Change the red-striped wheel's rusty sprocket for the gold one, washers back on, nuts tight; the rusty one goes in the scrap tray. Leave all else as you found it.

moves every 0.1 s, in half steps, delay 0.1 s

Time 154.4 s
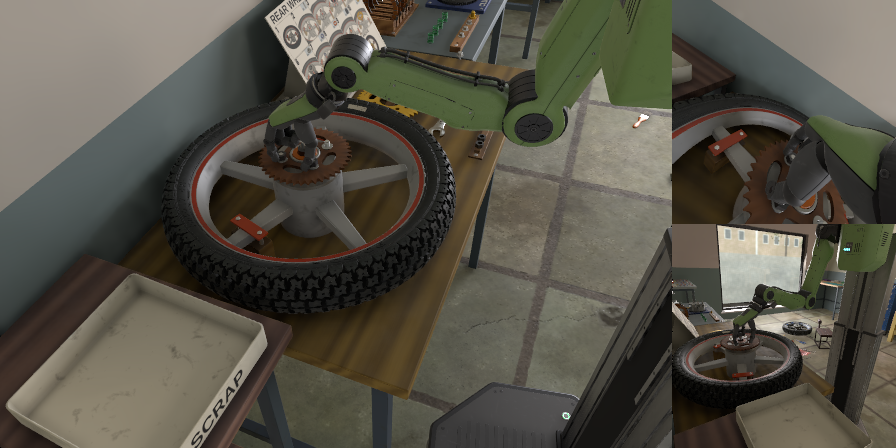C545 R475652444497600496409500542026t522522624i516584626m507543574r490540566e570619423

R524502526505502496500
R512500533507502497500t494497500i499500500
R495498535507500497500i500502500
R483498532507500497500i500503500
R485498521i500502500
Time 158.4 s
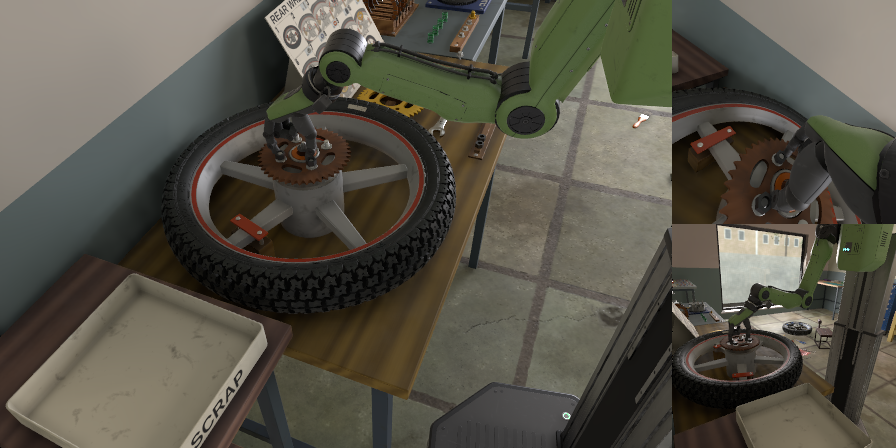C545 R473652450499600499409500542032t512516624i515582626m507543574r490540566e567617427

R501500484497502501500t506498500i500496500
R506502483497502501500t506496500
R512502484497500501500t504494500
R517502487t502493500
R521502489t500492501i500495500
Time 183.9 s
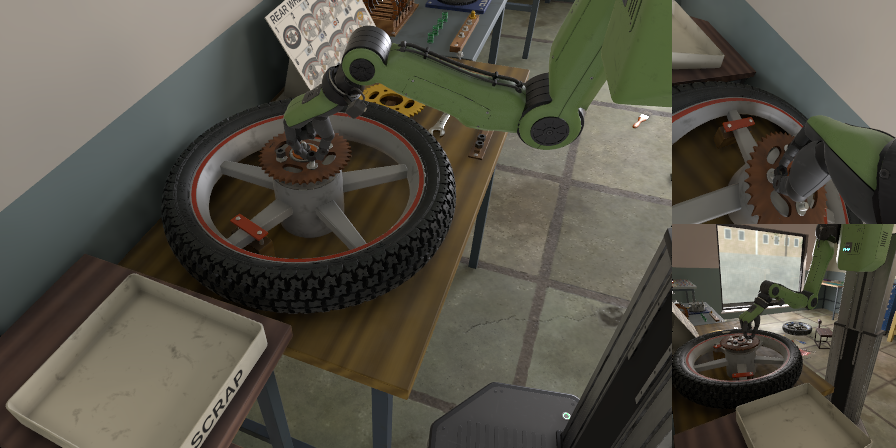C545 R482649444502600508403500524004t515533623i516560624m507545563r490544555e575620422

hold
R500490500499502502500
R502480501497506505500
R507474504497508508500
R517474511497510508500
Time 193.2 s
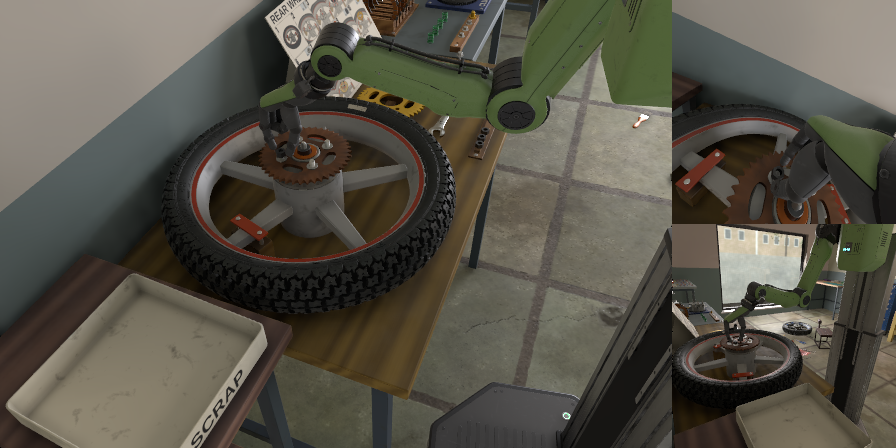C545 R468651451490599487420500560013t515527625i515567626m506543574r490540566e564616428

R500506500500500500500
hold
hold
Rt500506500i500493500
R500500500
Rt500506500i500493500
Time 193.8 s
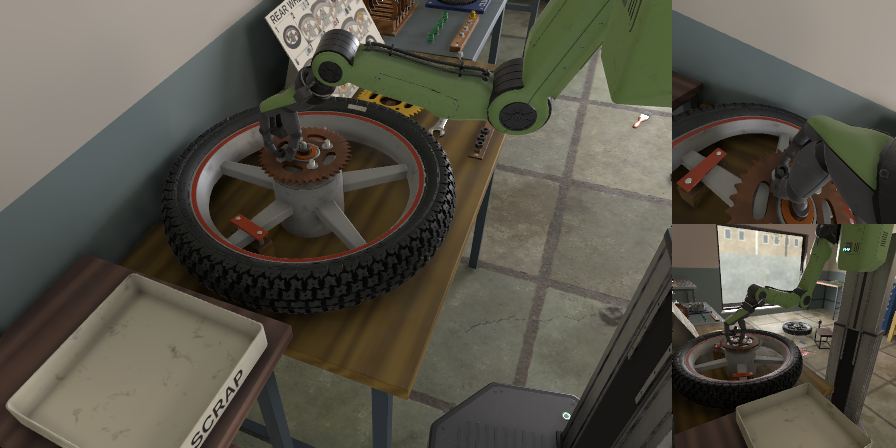C545 R468652451490599487420500560009t515530625i515564626m506543574r490540566e564616428

hold
Rt500506498i501492498r500500499
Rt501511496i502487495m500500497r500500497
Rt502515495i503484494
Rm500500497r500500497
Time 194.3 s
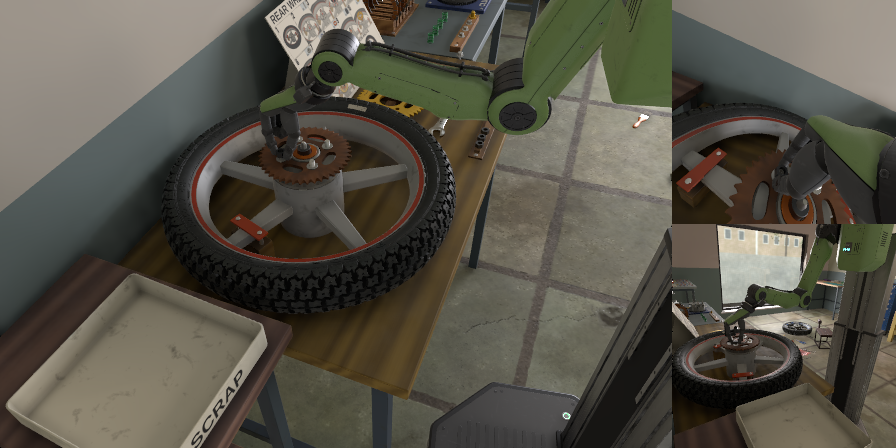C545 R468652451490599487420500560004t515533624i515560626m506544573r490540565e564616428

Rm500500497r500500497
Rm500500497r500500497
R499500497504494498500m500500497r500500497
R499500497509484494500
R498498496515478491500m500500497r500501497
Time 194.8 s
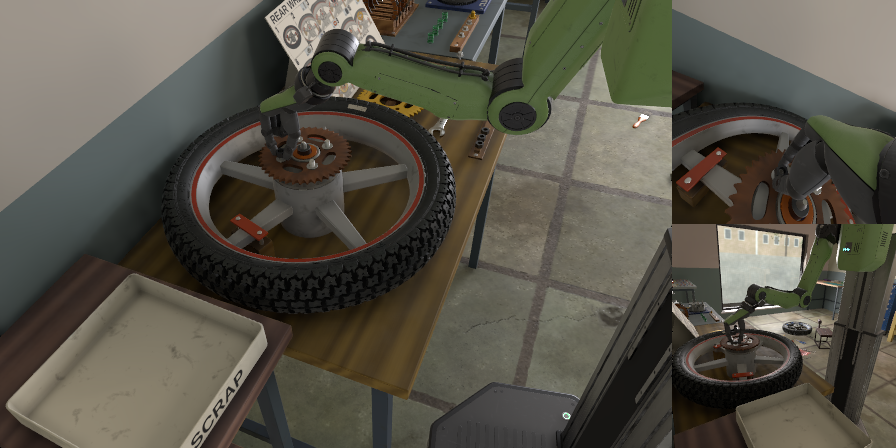C545 R468652451492599488418500557004t515533624i516559626m507544568r490540560e563616428

R498498496515474491500
R498498496517474492500
R499498497516474493500m500500497r500501498
R500498496513478494500
R499496497509486496500
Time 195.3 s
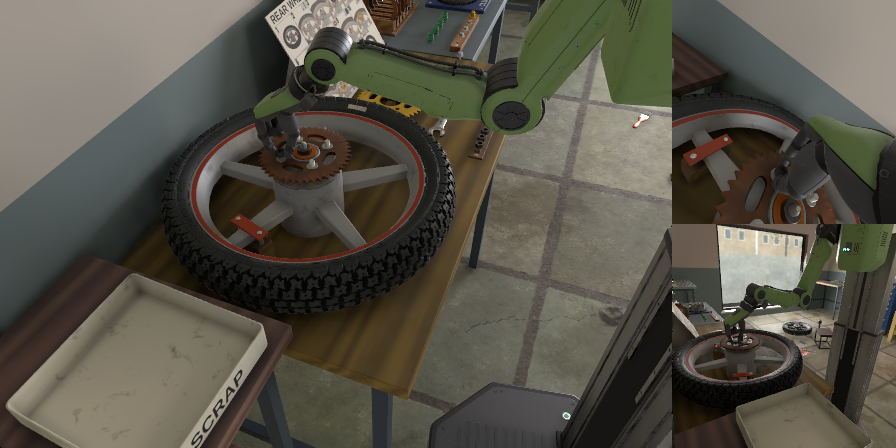C545 R468652451500600501408500538004t515533624i516559626m507544565r490542557e561615427

R501494498503496499500t503514496m500501499r500501499
R502492501496508502500
R502490501491516504500
R501490503487522506500
R501492503488520504500
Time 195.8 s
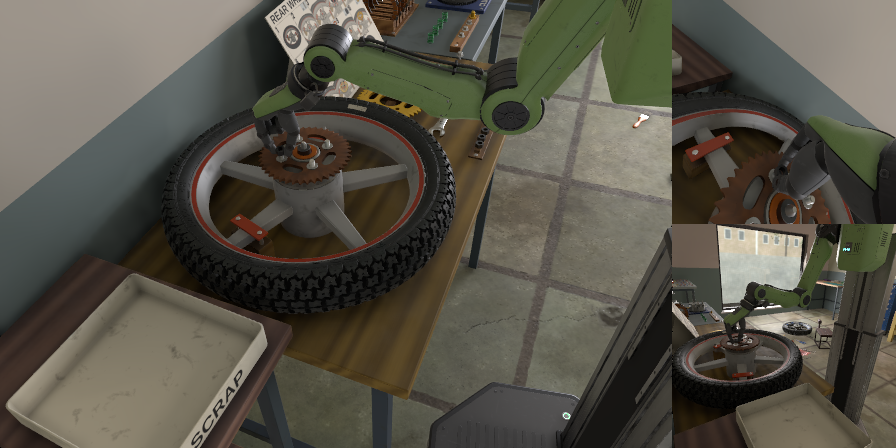C545 R468650451500600501407500538004t515533624i516559626m507545563r490543555e561615427

hold
R500498500
hold
hold
R500488500
R500478500500502500500
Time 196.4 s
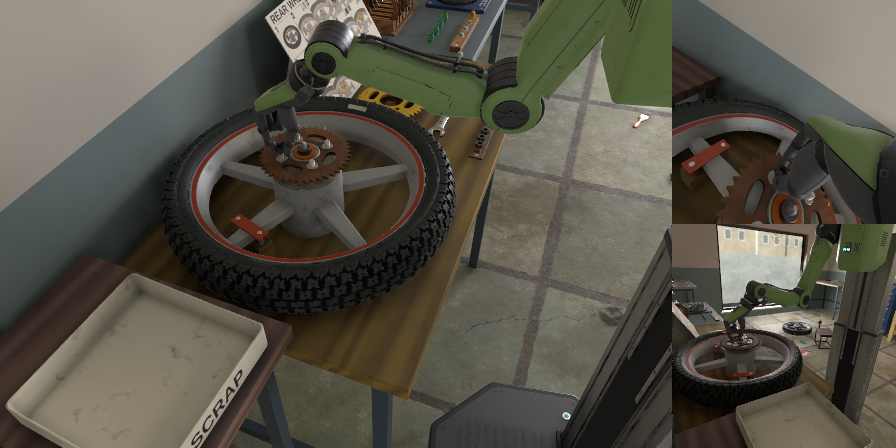C545 R468649451498600496411500546004t515533624i516559626m507545563r490543555e561615428

R507470504
R518468509501504498500
R538470519504506498500
R558476529507508497500
R576486537509510496500
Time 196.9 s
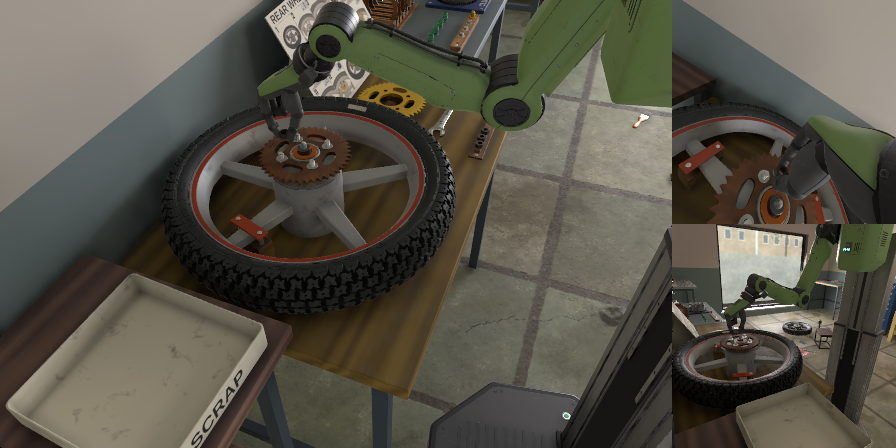C545 R474641454499600498413500549004t515533624i516559626m507545563r490543555e566616432

R584496543511510497500
R588506547513512498500
R591514551513512498500
R592520552513512498500
R591522551511512497500
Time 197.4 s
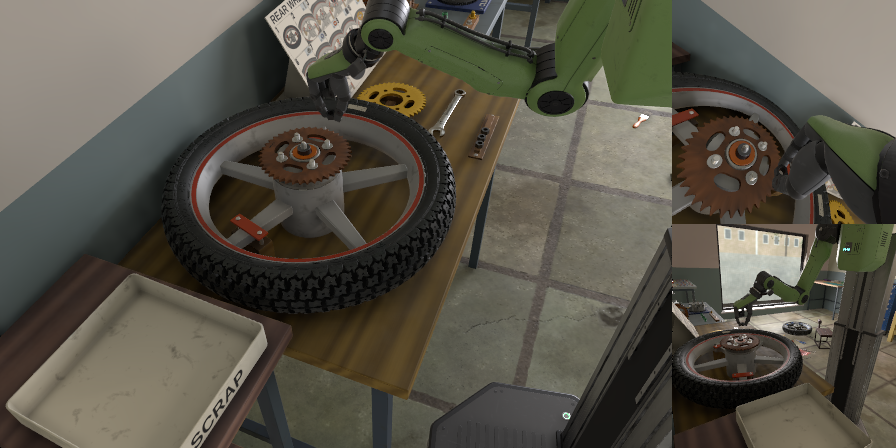C545 R494641465501600507418496557004t515533624i516559626m507545563r490543555e584616441

R589526550511512497500t504515495i502486495
R588528552508512498500
R587532554508510498500
R587534554507510497500
R585534553504510498500t501514495
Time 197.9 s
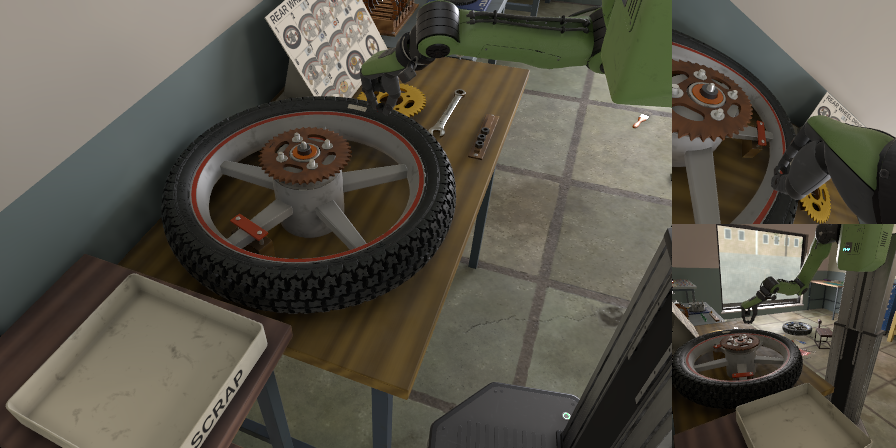C545 R518649479503599516424492565004t517533624i516560626m507545563r490543555e610606455

R584536554502508497500
R583538556502508497500
R581540555499508497500
R582542553498506496500
R582542553496506495500
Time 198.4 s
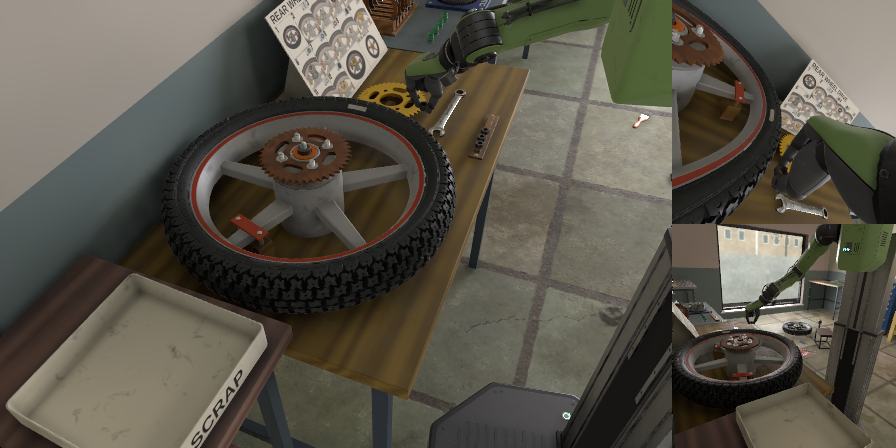C545 R541659493507598517429493570004t517533624i516559626m507545563r490543555e626588469

R581544555495506497500
R581546555495506497500
R580548554495504497500
R578548553494504499500
R574550551496504500500
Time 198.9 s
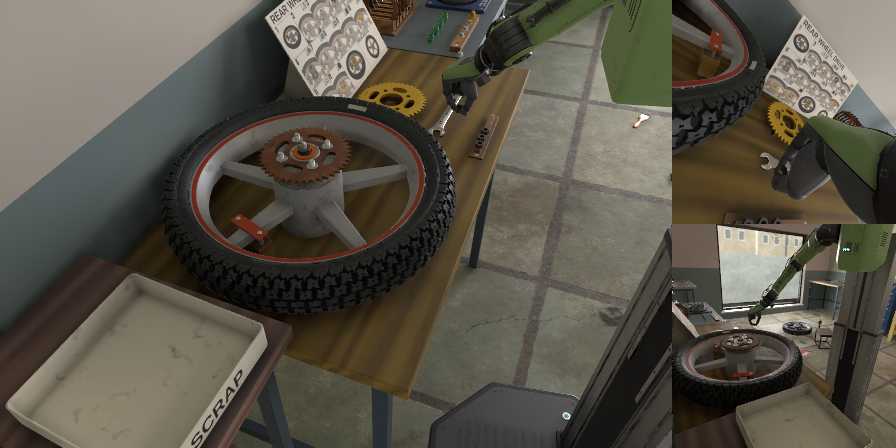C545 R563671508511599511432499574004t517533624i516559626m507545563r490543555e631576475

R572552547
R560550540497502501500
R548546529499502502500
R528538520
R511530509502500501500
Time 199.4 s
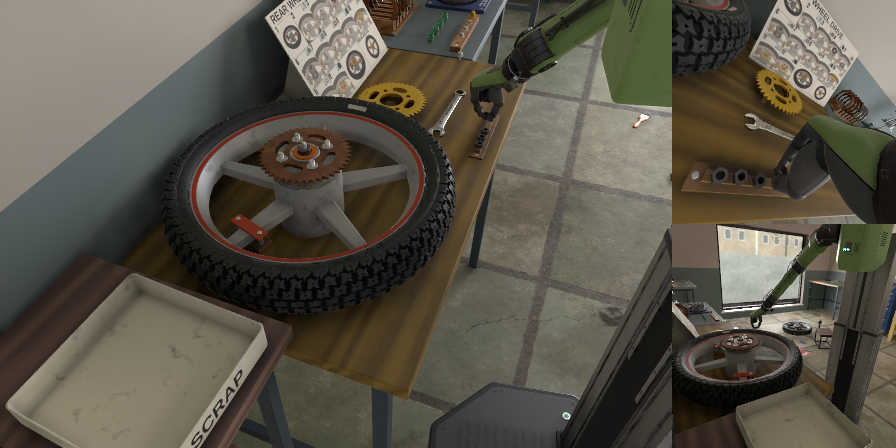C545 R580684519510599508434501575004t517533624i516559626m507545563r490543555e632581470

R499522502
R498516499
R498510499501500498500
R498506499t500511497i501489496
R500502500501500498500t500504499i500496499
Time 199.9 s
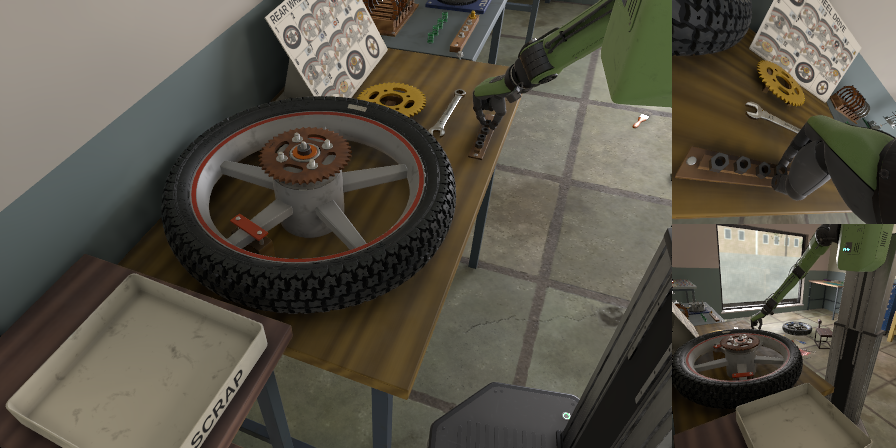C545 R582690520510599509434500575004t517533624i516559626m507545563r490543555e630587466

Rt500499500i500501500
Rt501498500i501502500
Rt501497500i500503500
Rt501496500i500504500
Rt499495500i499506500m500499505r500498505
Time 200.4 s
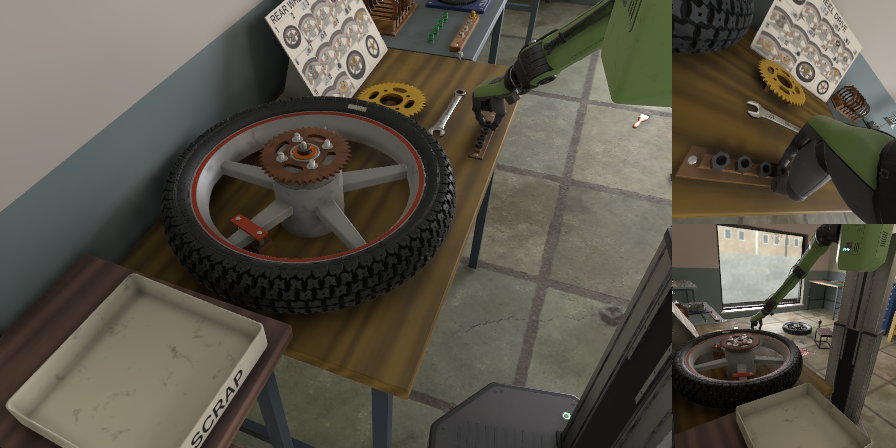C545 R582690520511599509434500575008t516530624i516562626m507545563r490543555e630587466

Rt499497500m500499504r500499505
Ri499502500m500500506r500500506
Rt499500500m500500504r500499506
Rm499500504
Rr500499503
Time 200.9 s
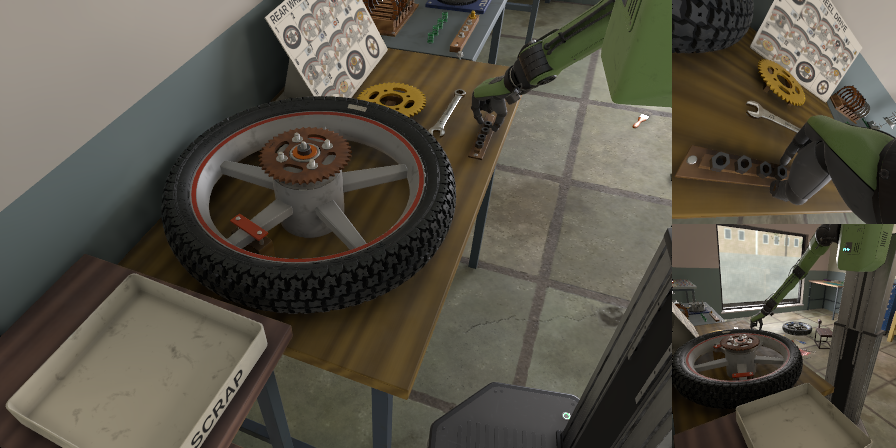C545 R582690520511599509434500575015t516526624i515568626m507544569r490542562e630587466

R500498500m500500502
R500490500499500502500m500500502r500500501
R502480501497500505500m500500502
R503466502490500513500m500500502
R503460502484500518500m500500502
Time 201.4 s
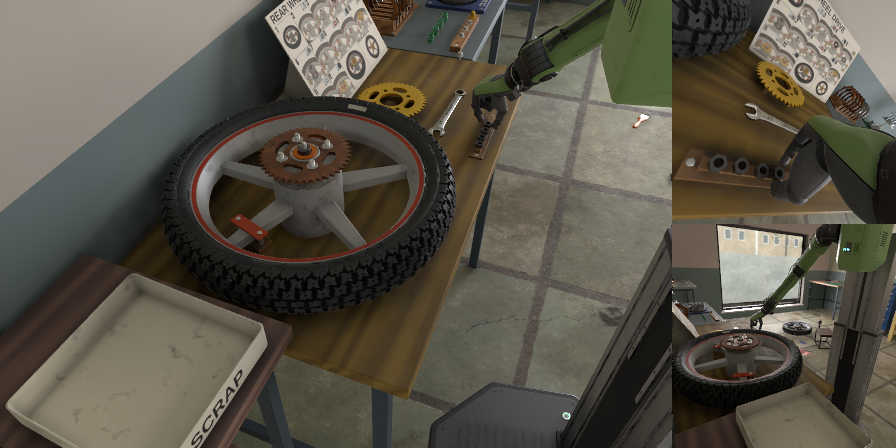C545 R582688520509599508434500575015t515526624i515568626m506544572r490540566e631585468

R502472501487500513500
hold
hold
R500500500500500500500
hold
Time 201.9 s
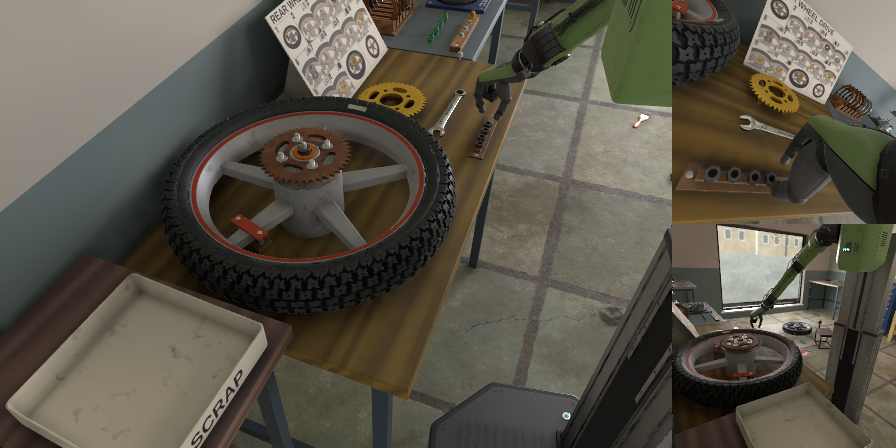C545 R582683520500600500434500575014t515526624i515568626m506543574r490540566e633577472

hold
Rt500496501i500505501
Rt499485502i499518501
Rt500472501i500530500
Rt500468498i500531497
Rt501476496i501520496
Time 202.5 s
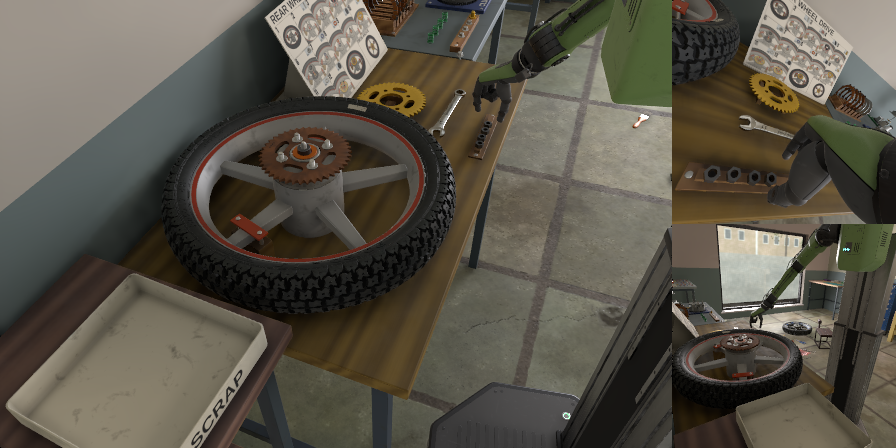C545 R582683520500600500434500575038t514512626i514585627m506544574r490540566e633577472

Rt500487497
hold
hold
hold
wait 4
R500488500496496502500t500509501i500497500
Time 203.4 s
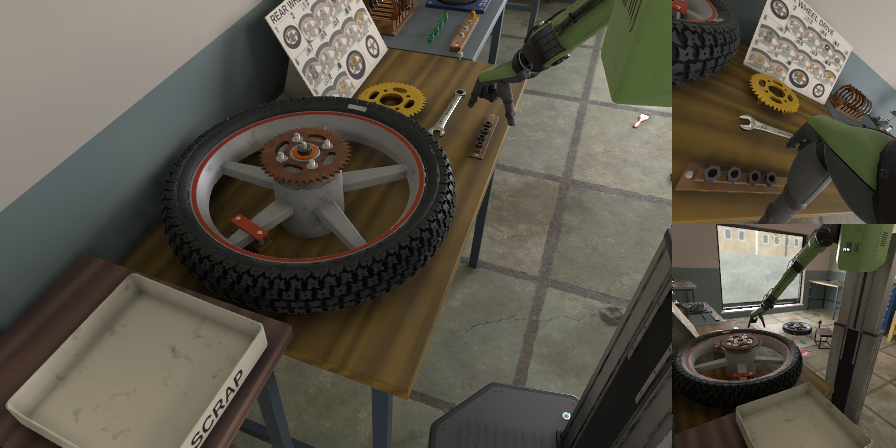C545 R582683520500600500434500575070t515488623i515601625m506544574r490540566e633577472

R499478497492492505500t501516501i500489500
R493472493490490505500t500515499
R482470487488488509500t500512493
R463466477485488509500t500512486i500492488
R448464466484488511500t501511485i501489482
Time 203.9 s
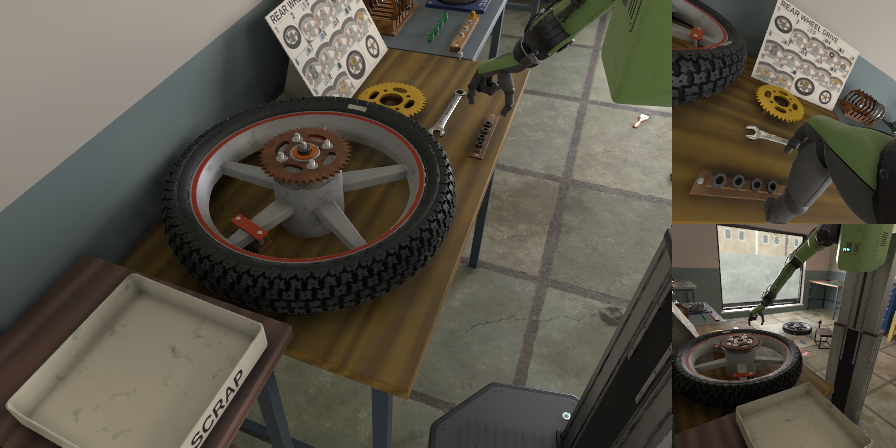C545 R579677518495600492428502570044t515507620i515589625m506544574r490540566e632571476

R431464455483488513500t501512489i501490484
R422464447483488516500t501512495i501491492
R417464444485490517500t501508498i501490498
R415466443487492518500t501505499i501490500
R416466441491494518500t500500499i500495500
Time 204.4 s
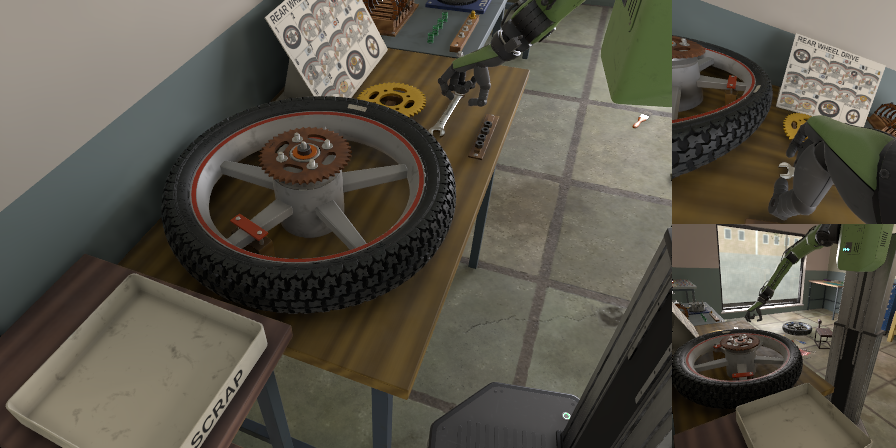C545 R559667504484596477421501562018t517524607i517571608m506544574r490540566e628564482

R416466439498496515500t500499500i501497500
R418466435503498514500t500499500i500498500
R419464433509500512500t500503500
R422464433514502511500t500501500
R424464432518502509500t500503499i501497499m500500499r500500499
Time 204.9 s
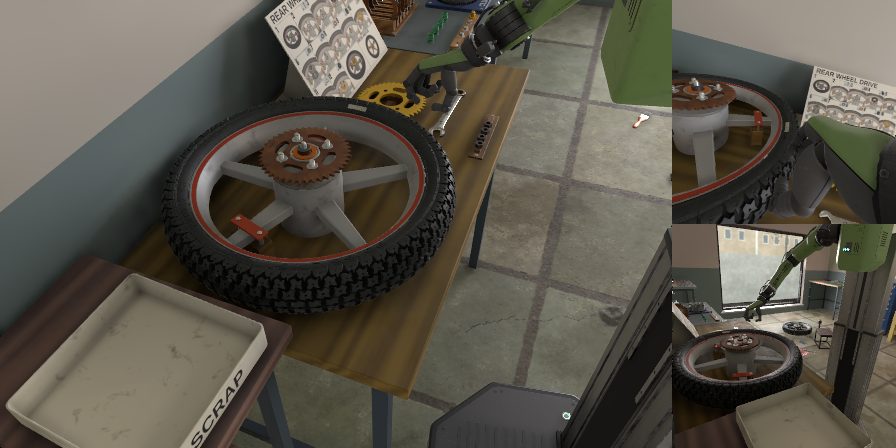C545 R537658488472594478420490560015t517525606i517566608m506544574r490540566e627569480

R424464432523502509500t500500499i500499500m499500500r500499500
R423464431525502506500t500503499i500497499m500500499r500500499
R422468433524500503500t500501501i499502501m500500501r500500501
R419472433524496499500i500502500
R417476432523492493500
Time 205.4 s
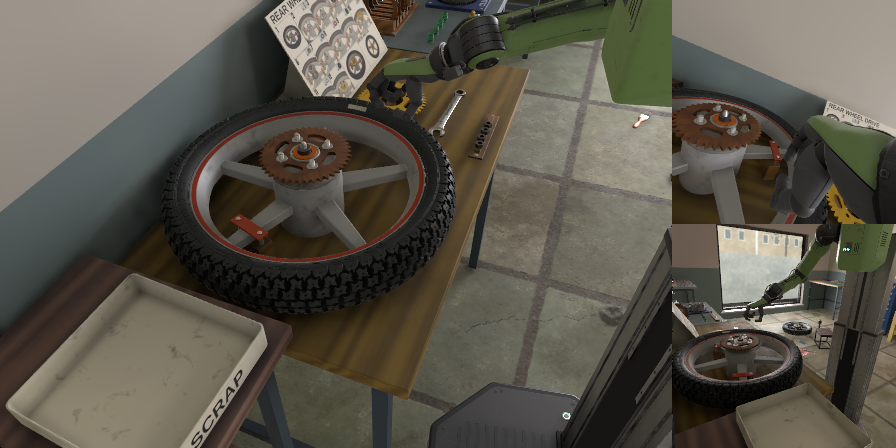C545 R514648469468595500421473556012t517528606i517566608m506543574r490540566e622600458

R414480433520488487500
R415488436516484482500
R414494438513480480500
R421502444509478477500
R431510452506478475500
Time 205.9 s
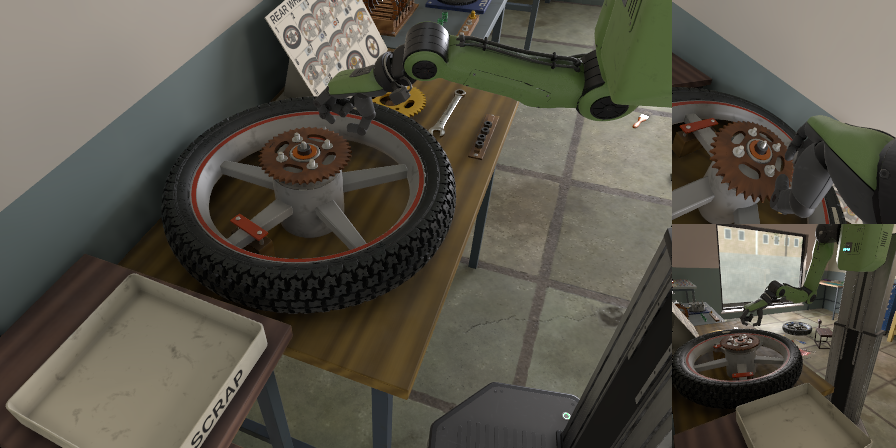C545 R494645455480598510412478542012t517528607i518566608m506543575r490540566e600617436

R447522467504480474500
R463530480503482476500
R479530485502484478500
R487524487501488484500
R494512491501494491500
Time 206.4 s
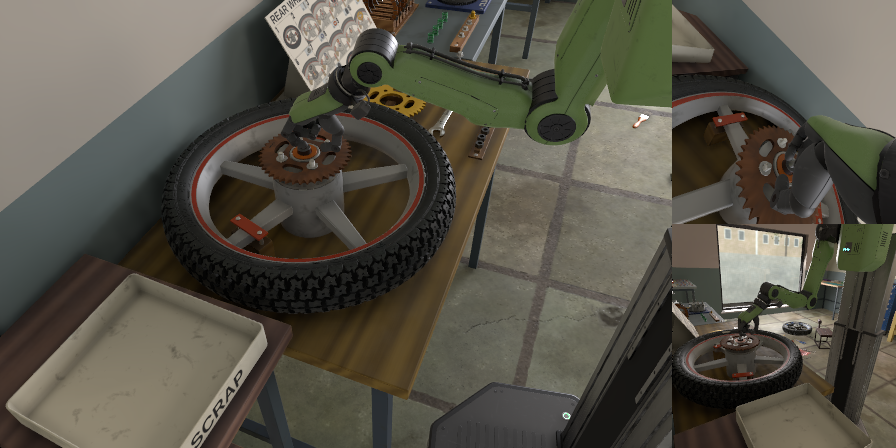C545 R483652448501599511403499525012t517528607i518566608m506543575r490540566e576620425

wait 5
R499500502
hold
hold
hold
R499508494497500501500
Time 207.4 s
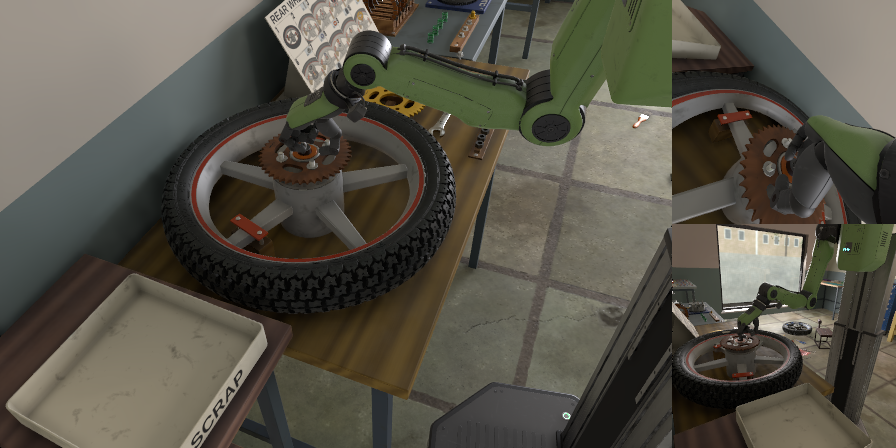C545 R483652448503599511403500524012t517528607i518566608m506543575r490540566e576619424

R497516489
R498522487497500501500
R498522492
R499518494
R499514497500500500500
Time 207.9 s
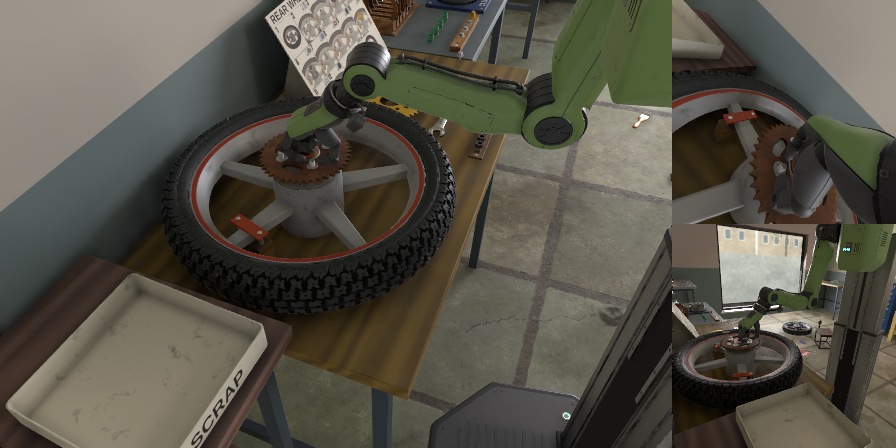C545 R482656445502600509403500524012t517528607i518566608m506543575r490540566e576620423

R500512500
R500512500
hold
Rt500504500i500496500
Rt500505500
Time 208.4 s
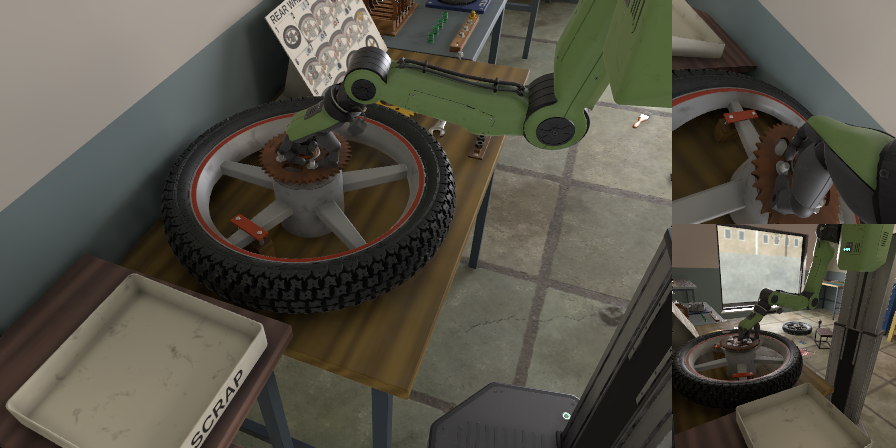C545 R482657445501600510403499524012t517528607i518566607m506543575r490540566e576620423

Ri500495501
Rt501501500i501495500
Rt500497499i500495500
Ri500498500
Rt500501499i500499499m500500499r500500499
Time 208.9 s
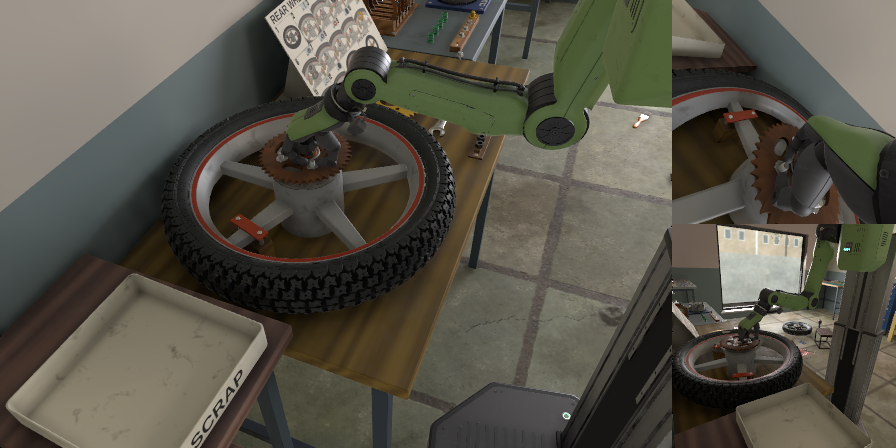C545 R482657446501599510403498524007t517529606i518560608m506543574r490540566e576620423

Rt501506498i501497498m500500497r500501498
Rt501507498i501496498r500500497
Rt501505498m500500497r500500497
Rm500500497r500500497
Rt500504498m500500497r500500497
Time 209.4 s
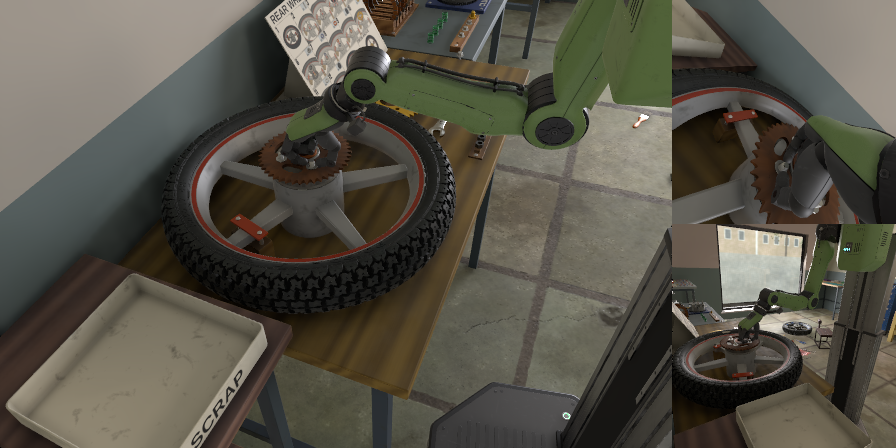C545 R482657446501599510403499524006t518531606i518561608m506543571r490540563e576620423

Ri501494497m500500497r500500497
hold
Ri501494498m500500497r500501497
hold
Rm500500497r500501497
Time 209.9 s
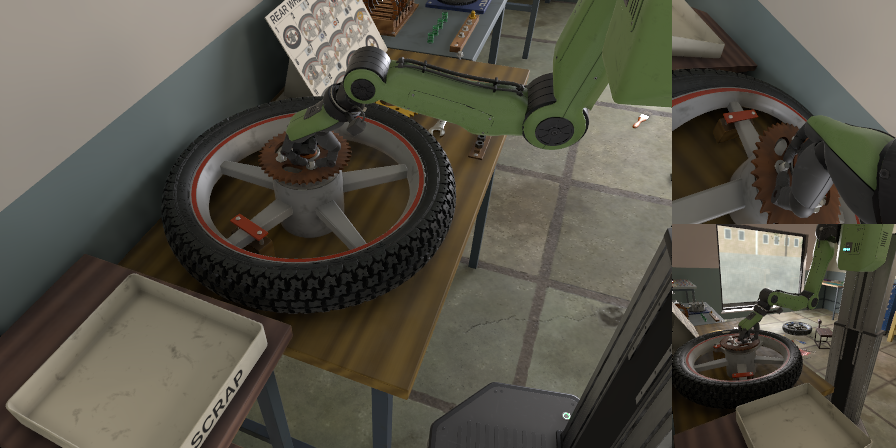C545 R482657446501600509403499524006t517531607i518561607m506544566r490541558e576620423

hold
hold
R504506498m500501498r500501499
R504502498
R501498498
R501494498
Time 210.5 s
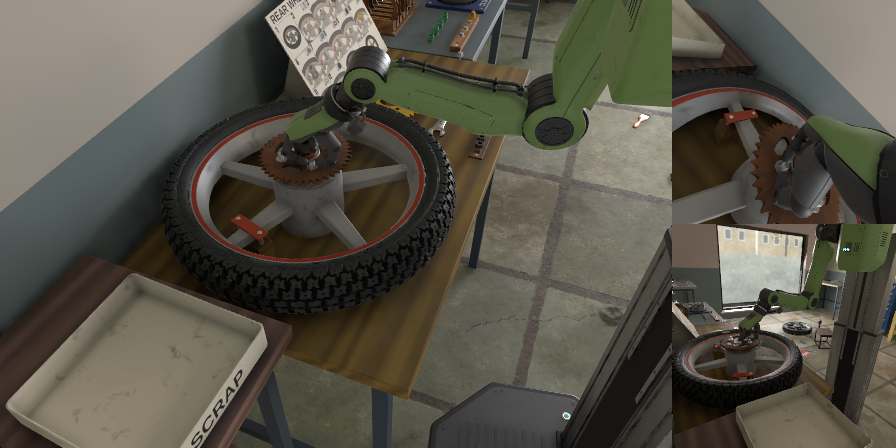C545 R482657445502600509403500524006t517531607i518561608m506545563r490543556e576620422

R501492498
R500490500
R500488500i501493497
R500488500t500503498i501494497
R500488500t500501499i500496498m500500501r500500501
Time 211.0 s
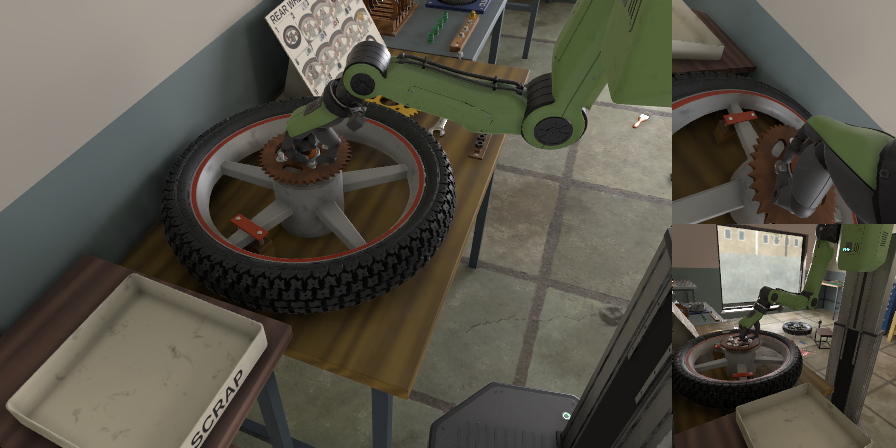C545 R482655445502600509403500524006t517531607i518561609m506545563r490543556e576620423

R500486500m500500502r500500502
R500482500m500500503r500499503
R500478500499502502500m500500503
R503476502500504504500r500499502
R509476505500504504500
